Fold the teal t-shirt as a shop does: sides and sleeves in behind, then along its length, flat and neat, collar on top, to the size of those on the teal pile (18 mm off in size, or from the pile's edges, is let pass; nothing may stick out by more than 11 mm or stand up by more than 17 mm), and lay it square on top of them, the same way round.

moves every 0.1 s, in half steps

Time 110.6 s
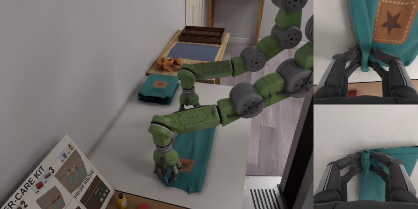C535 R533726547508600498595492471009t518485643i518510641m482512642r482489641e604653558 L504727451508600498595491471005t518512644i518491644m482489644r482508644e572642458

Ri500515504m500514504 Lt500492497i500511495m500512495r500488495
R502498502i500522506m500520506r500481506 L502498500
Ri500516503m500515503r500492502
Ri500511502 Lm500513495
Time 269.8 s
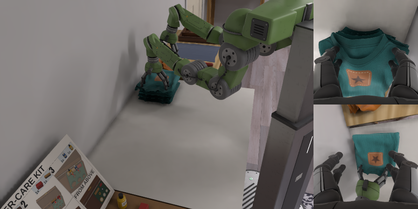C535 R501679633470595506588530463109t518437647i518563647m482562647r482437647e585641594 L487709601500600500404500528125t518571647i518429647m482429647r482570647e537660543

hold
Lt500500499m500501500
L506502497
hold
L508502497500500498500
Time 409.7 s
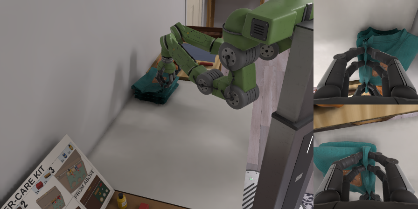C535 R514705629488599500591511460003t518489645i518508644m482508644r482493644e589653592 L501703593489599509409486538000t519508645i518492645m482492644r482508644e553664528

R502494498500500502500 L500482500501500504500
R502492498 L500482502501502504500
R502492500 L498482502501502504500
L496482503501500504500
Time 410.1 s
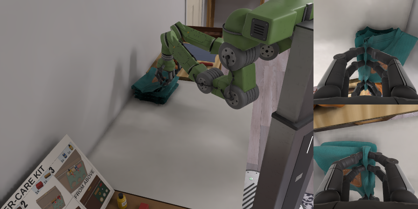C535 R514704629488599500591512460003t518489645i518508644m482508644r482493644e589653592 L500700593486599510409484539000t519508645i518492645m482492644r482508644e553663528

R502496500498500502500 L496484503501500504500
L498488502
hold
hold
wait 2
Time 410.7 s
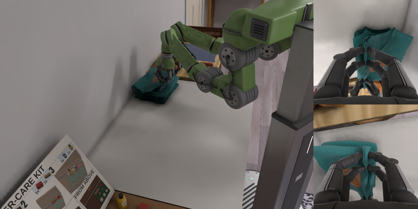C535 R513704629487599500591512460003t518489645i518508644m482508644r482493644e589653593 L499698594485598510410482539000t519508645i518492645m482492644r482508644e552662529

R504500499 L504504497
R504500499502500498500 L506508497
R504502499 L508510497500500498500
R504502499 L510512497
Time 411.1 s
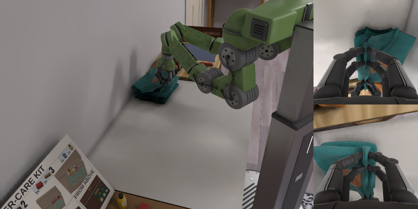C535 R514705629488599500591511461003t518489645i518508644m482508644r482493644e589653593 L500700593486599510409483539000t519508645i518492645m482492644r482508644e553663529

R506504499 L509516495500500498500
R506502499502500498500 L509516495500500498500
R504502499 L509514495500500498500
R504502497 L508514497500500498500
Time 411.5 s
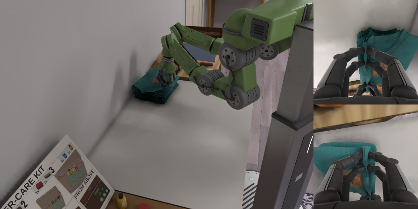C535 R514706629489599501591510461003t518489645i518508644m482508644r482493644e589653592 L502704592488599510409485539000t519508645i518492645m482492644r482508644e554664527

R506504497 L508512497
R506502499502500500500 L506508497500498498500t500471481m500539471r500460470
L506504497t500480488i500531480m500530481r500470481
Lt500498498i500508496m500507496r500492496
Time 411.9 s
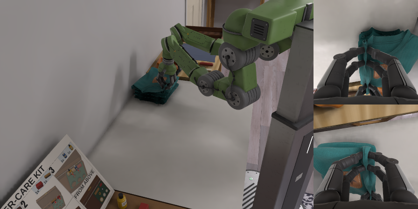C535 R514706629489599502591511461003t518489645i518508644m482508644r482493644e589654592 L502706592489599509409486538001t519508645i518492645m482492644r482508644e554665527

R502498500 Lt500511502i500490502m500489502r500510502
L502498500t500513502i500486502m500486502r500514502
Lt499513502i500484502m500485503r500515502
Lt500506500i500492501m500492501r500508501
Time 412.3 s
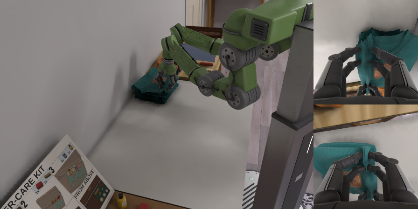C535 R514706629489599502591511461003t518489645i518508644m482508644r482493644e589653592 L502706592489599509409486538027t518522647i518479646m482479646r482521646e554665527

Lt500501500m500498500r500502500
Li500501500m500501500r500499500
Lt500499500
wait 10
L504498499497502505500t500501500i500499500m500499500r500501500
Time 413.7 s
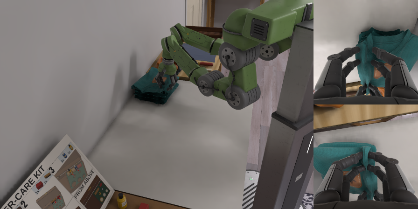C535 R514706629489599502591511461003t518489645i518508644m482508644r482493644e589653592 L502706592488599509409486538027t519521646i518479646m482479647r482521646e554665527

L506498499493504507500i500498500m500498500r500502500
L506498499
L506498499499500504500t500502500i500498500m500498500r500502500
L506498497
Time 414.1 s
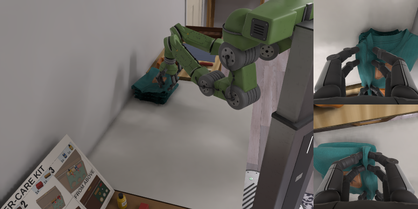C535 R514706629489599502591511461003t518489645i518508644m482508644r482493644e589653592 L503706592485599506410484540030t519523646i518477646m482477647r482523647e555666527

L506498497500500502500t500502500i500498500m500498500r500502500
Li500499500r500501500
L506498499500500502500i500499500r500501500
hold
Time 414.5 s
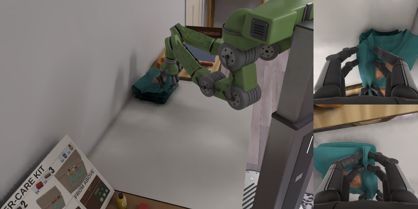C535 R514706629489599502591511461003t518489645i518508644m482508644r482493644e589653592 L504706592484598506410482540033t519525646i518476647m482475647r482524647e556666527

L504498499502500502500
L504498497
L504500497501500504500
L504502497503500508500
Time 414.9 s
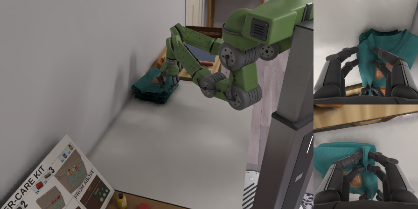C535 R514706629489599502591511461003t518489645i518508644m482508644r482493644e589653592 L504706591481598508410480540033t519525646i518475647m482475647r482525647e557667526

L506504497503500510500
L506504499504500512500
L506504499506500513500t500501500i500499500m500499500r500501500
L506506497506500511500
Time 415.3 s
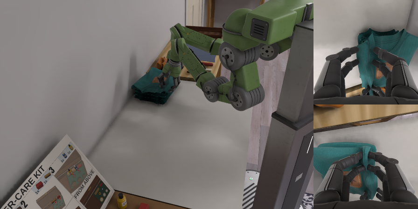C535 R514706629489599502591511461003t518489645i518508644m482508644r482493644e589653592 L504707591473596511413471539034t519525647i518475647m482475647r482525647e560671522

L506506497506500511500
L504506499503500510500
L504504499503500508500t500499500i500502500m500502500r500498500
Li500501500m500501500r500499500
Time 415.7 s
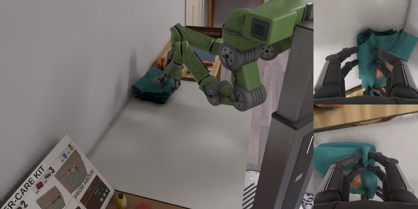C535 R514706629489599502591511461003t518489645i518508644m482508644r482493644e589653592 L504708591467593514415464538034t519525647i518475647m482475647r482525647e562674519

L504502497t500498500i500501500m500502500
L502500500t500496499i500505499m500505499r500495499
L502500500500500502500t500498500i500502500m500502500r500498500
L502500500t500494499i500509498m500509498r500491498
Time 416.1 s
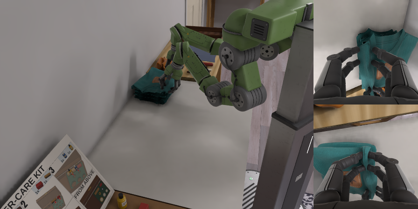C535 R514706629489599502591511461003t518489645i518508644m482508644r482493644e589653592 L504709591466593514415464538028t519522646i518478646m482478646r482522646e563674519

L502500500501500504500t500488496i500517494m500518494r500482494
L500498500503500504500t500481493i500527489m500527489r500473489
L500500500503500504500i500520491m500520491r500479491
L500500500503500504500t500494499i500508498m500509497r500490497
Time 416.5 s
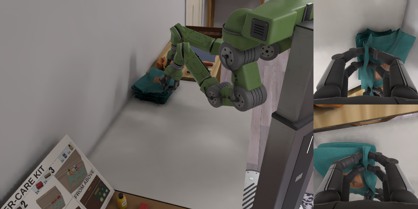C535 R514706629489599502591511461003t518489645i518508644m482508644r482493644e589653592 L504709591464592516416461537003t519511643i518492642m482491642r482509642e563675518

L502500500501502506500t500496499i500505499m500507498r500493498
L502500500501500506500t500499501i500502501m500503500r500497500
L502500500503500504500t500503502i500495502m500496502r500504502
Lt500506502i500491503m500491503r500508503
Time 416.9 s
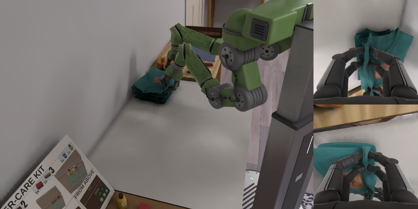C535 R514706629489599502591511461003t518489645i518508644m482508644r482493644e589653592 L504709591461591517417458537007t519513645i518490644m482490644r482511644e564676517

Lt500507502i500490503m500491503r500509503
Lt500505501m500491503
Lt500502501r500503501
hold
Lm500497501
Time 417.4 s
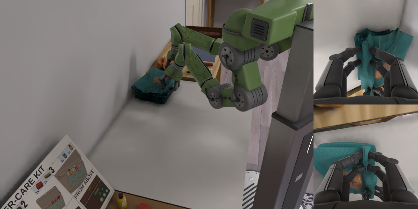C535 R514706629489599502591511461003t518489645i518508644m482508644r482493644e589653592 L504709591461591517417458537020t519518647i518482646m482480647r482518647e564676517

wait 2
Li500498501m500499500
L500500500
Lm500501500
L502500500
hold
Lm500502500
Lm500502499
hold
Lm500502499
Lm500502500
Lm500502500
Li500498501
hold
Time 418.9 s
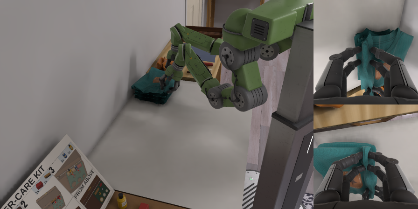C535 R514706629489599502591511461003t518489645i518508644m482508644r482493644e589653592 L504709592461591517417458537020t519518647i518482647m482482646r482518647e564676517

Lm500502499
hold
Lm500503499
Lm500502500
L500500500500500502500t500499500i500500501r500499500
L500500500501498504500
L500500500503498504500t500496499i500505499m500504499r500495499
L498502500503500504500t500489496i500515494m500515495r500485494
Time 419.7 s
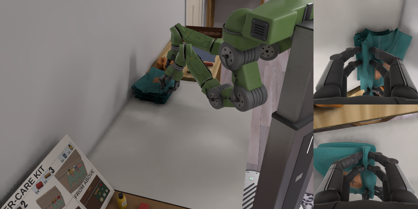C535 R514706629489599502591511461003t518489645i518508644m482508644r482493644e589653592 L503709592460590517418456536018t519517647i518483647m482483646r482517647e565676517

L496502501503500504500t500482492i500526488m500525489r500474488
L498500502503500504500t500480490i500528485m500528485r500471485
L500498502503500506500t500483492m500525486
L500498500501500506500t500484492i500522488m500524487r500476487
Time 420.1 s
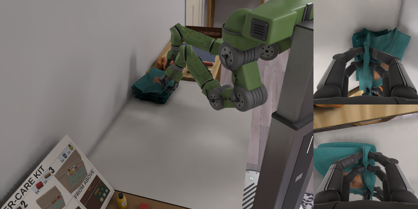C535 R514706629489599502591511461003t518489645i518508644m482508644r482493644e589653592 L502710592457588519419453535002t519510644i518492643m482491644r482510644e565677516

L500498500501500504500t500485493i500521489m500522488r500477488
Lt500486493i500520490m500521489r500478489
Lt500487494i500519491m500520490r500480490
Li500518492m500519491r500480491
Lt500488495i500517492m500518491r500481491
Lm500518492r500482492
Lt500489495i500515493m500517493r500483492
Lt500490496i500514494m500515494r500485493
Lt500491496i500512495m500513494r500486494
Lt500493497i500510496m500512495r500488495
Lt500494498i500509497m500510496r500490496
Lt500495498i500507497m500508497r500491497
Li500506497m500507497r500492497
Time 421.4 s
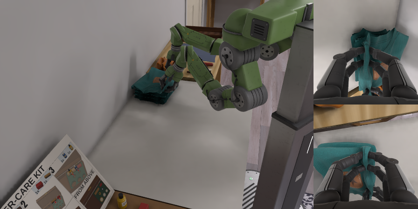C535 R514706629489599502591511461003t518489645i518508644m482508644r482493644e589653592 L502709592456588519420452535004t518511646i518490645m482490645r482511646e565678516

Lt500496499i500505498m500506498r500494498
Lt500497499i500503499m500504499r500495498
Lt500498500i500502500r500496499
Li500501500m500503499r500497499
Lt500499500i500501500m500502500r500498500
Lm500501500r500498500
L504500497499500496500t500500499i500500501r500499500
L504498497497500490500t500502500i500497501m500498500r500501500
L504496497494500489500t500505500i500494501m500495501r500505500
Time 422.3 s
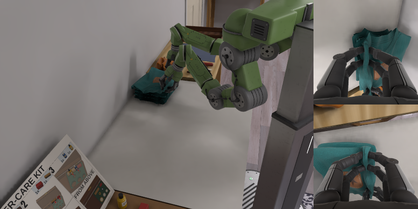C535 R514706629489599502591511461003t518489645i518508644m482508644r482493644e589653592 L502709592460590518418456536007t518512646i518489646m482488646r482512646e565677517

L504494497497500490500t500505501i500493501m500494501
L506496497497500492500t500505500i500493500m500494500r500507500
L506494499497500494500t500504500i500495500
L506496499t500505500i500495500m500495500r500505500
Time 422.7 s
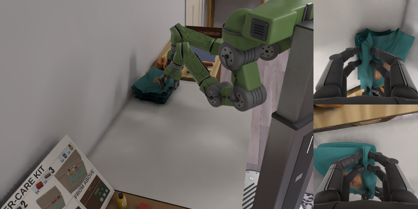C535 R514706629489599502591511461003t518489645i518508644m482508644r482493644e589653592 L503709592465592515415461537021t518518646i518482646m482482646r482519646e563675519

L504496497500500498500
L506494497500500498500t500504500i500495500m500495500r500504500
L506494499t500503500
L504492499498500498500t500504500i500496500m500495500r500505500
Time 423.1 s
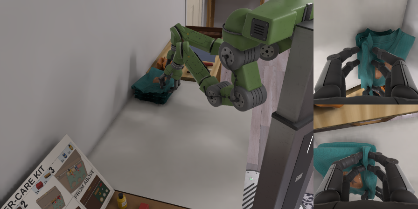C535 R514706629489599502591511461003t518489645i518508644m482508644r482493644e589653592 L504708591466593515415463537030t518523646i518477647m482477646r482523646e563674519

L504490497497500494500i500497500m500497500
L504490497497500492500t500504500i500496500m500496500r500504500
L502488500497500490500
L502486500497500492500r500502500
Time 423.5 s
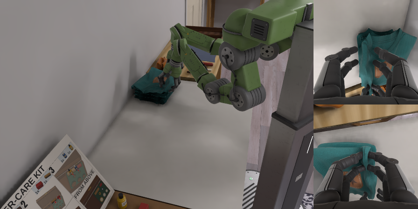C535 R514706629489599502591511461003t518489645i518508644m482508644r482493644e589653592 L504706591472595513413469538038t518527646i518473647m482473646r482527646e561672521

L502486500497500494500
L502488500497500494500t500501500i500499500m500499500r500502500
L502488500497500496500i500499500m500499500r500501500
L500486500497500496500t500501500i500498500m500498500r500501500
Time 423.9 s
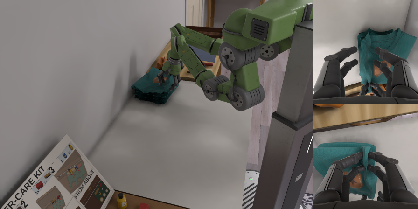C535 R514706629489599502591511461003t518489645i518508644m482508644r482493644e589653592 L504704591475596511412473539040t518528646i518472647m482472646r482528646e560669523

L500486500t500501500i500499500r500501500
L500486502499500496500t500501500i500499500
L500486500
L500486500499500496500
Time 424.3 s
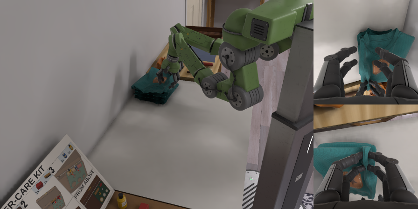C535 R514706629489599502591511461003t518489645i518508644m482508644r482493644e589653592 L504701591478597510411476539042t518529646i518471647m482471646r482529646e558667524

L500486500
L498486502498500498500i500499500r500501500
L500488500498500498500
L500490500500500498500
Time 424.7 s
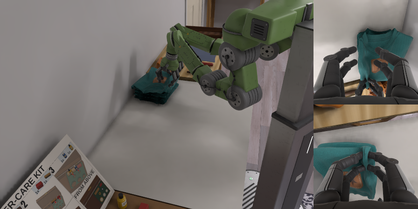C535 R514706629489599502591511461003t518489645i518508644m482508644r482493644e589653592 L503698592480598509411478539043t518529646i518470647m482471646r482530646e557664526

hold
hold
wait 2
L500492500i500501500m500501500r500499500
L494486503498500498500t500495499i500509498m500508498r500492498
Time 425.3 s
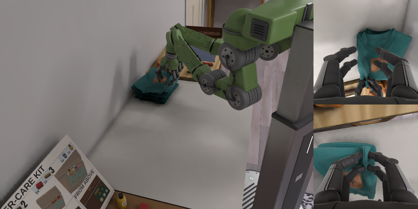C535 R514706629489599502591511461003t518489645i518508644m482508644r482493644e589653592 L502697592480598509411478539042t518529646i518471647m482471646r482529646e556663526

L490482503497500496500t500498500i500502500m500502500r500498500
L488482504497500496500t500495499i500507499m500507499r500493499
L484482504497500496500t500485496i500521494m500521494r500479494
L481482507499500496500t500497501i500503501m500503501r500497501
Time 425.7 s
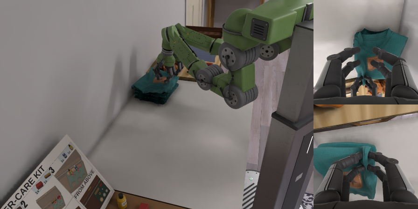C535 R514706629489599502591511461003t518489645i518508644m482508644r482493644e589653592 L499694593484598507410482539018t518518644i518485644m482485644r482516644e553659530

L479484509499500496500t500497500i500506499m500505499r500495499
L477486510497500494500t500494499i500508498m500507498r500493498
L475488512497500494500t500500501i500497502m500497502r500503502
L474494514497500494500t500501501i500496502m500497502r500503502
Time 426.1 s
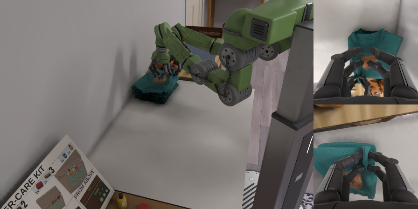C535 R514706629489599502591511461003t518489645i518508644m482508644r482493644e589654592 L493691596488599505409487540014t518516645i518487645m482486645r482514645e547655535

L470496515497500494500t500502501i500497502m500497502r500503502
L468498515497500494500t500499501i500500501m500500501r500500501
L468498519499500496500t500497499i500505499m500504499r500496499
L471496521499500496500t500490496i500515494m500515494r500485494
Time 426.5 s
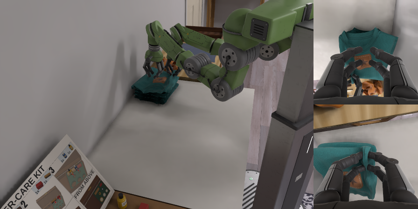C535 R514706629489599502591511461003t518489645i518508644m482508644r482493644e589654592 L486691600493600503409492540014t518516646i518486646m482486646r482515646e540650541

L470496519499500496500t500498499i500503499m500502499r500498499
L472498518499500496500t500493498i500510496m500509497r500491497
L476498518497500496500t500505503i500491504m500492504r500508504
L480498515i500492503m500493503
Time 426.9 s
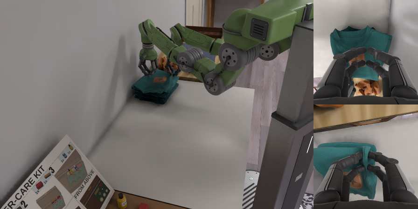C535 R514706629489599502591511461003t518489645i518508644m482508644r482493644e589654592 L479691604497600501408497540005t518512645i518491645m482490645r482510645e533645546

L489498508500500500500
hold
L504496497
hold
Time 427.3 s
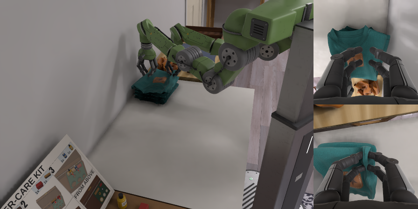C535 R514706629489599502591511461003t518489645i518508644m482508644r482493644e589654592 L478691604497600501408497540015t518516647i518485646m482485646r482516647e531644548

hold
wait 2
L504496499
hold
hold
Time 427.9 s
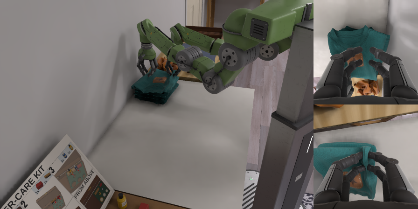C535 R514706629489599502591511461003t518489645i518508644m482508644r482493644e589654592 L478691604497600501408497540016t518516647i518485646m482485646r482516647e531644547

L504498499
hold
L502504500
L500514502502500502500
L498522502503500504500
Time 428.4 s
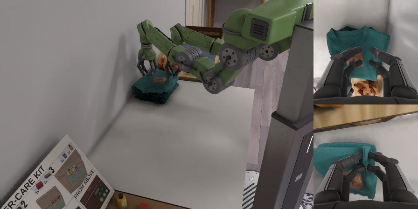C535 R514706629489599502591511461003t518489645i518508644m482508644r482493644e589654592 L478693605496600502409496540016t518516647i518485646m482485646r482516647e531646547

L498528502501500506500
L499528504503500506500
L498530502503500506500
L498528502503500506500
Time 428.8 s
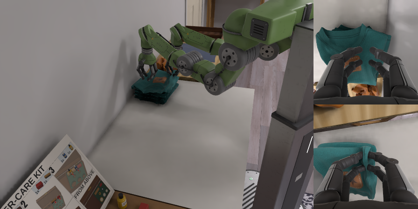C535 R514706629489599502591511461003t518489645i518508644m482508644r482493644e589654592 L477699606493600503409492540016t518516647i518485646m482484646r482516647e532651547

L500526502503500508500
L502522500
L502518500
L502516500502500502500
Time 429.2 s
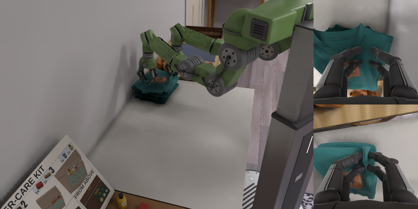C535 R514706629489599502591511461003t518489645i518508644m482508644r482493644e589654592 L476705606489599504409489540016t518516647i518485646m482484646r482516647e534655546

L502514500
L502510500
L502504500
L504502499
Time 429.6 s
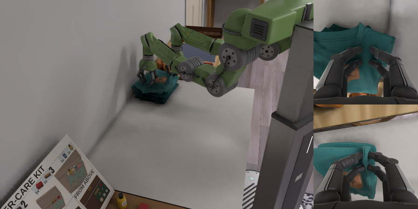C535 R514706629489599502591511461003t518489645i518508644m482508644r482493644e589654592 L476707606489599505409488540016t518516647i518485646m482484646r482516647e534657546

hold
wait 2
L502498498
L502500498
L502502500
